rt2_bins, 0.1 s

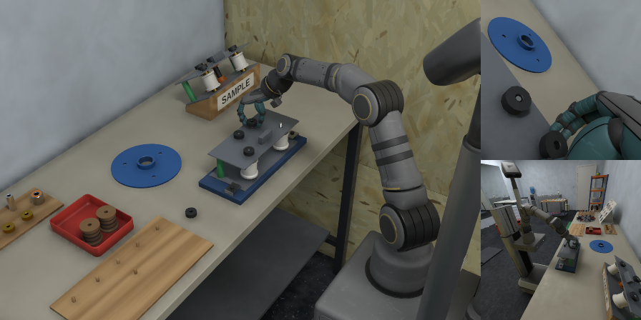R 587 -175 114, 1 0 -100, 98 17 1, 28, tips 12 19 105, 20 59 105, 5 59 106. Base. Camera -183 929 1012, 47 -64 -61, -81 -58 -2

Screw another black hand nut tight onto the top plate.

0 129 127 128 128 128 128 159 128 128 128 128 128 128 128 128 128 128 128 128
